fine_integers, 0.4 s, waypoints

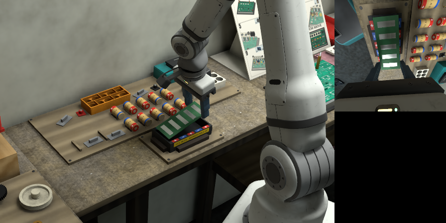R 401 -258 81, -3 -26 -97, 94 -34 6, 56. Camera -92 792 848, 40 -72 -56, -86 -51 5
40074,-25812,8078,24102,16677,-2572,5565

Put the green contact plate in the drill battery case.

40016,-25857,7446,24117,16704,-2647,4559
